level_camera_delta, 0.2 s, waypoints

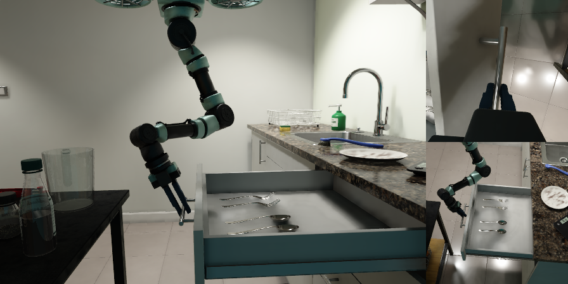R -90 306 810, 43 90 3, -90 43 -4, 12. Camera 340, 0 13 99, 100 2 0

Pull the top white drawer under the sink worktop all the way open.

R494501497499500500488
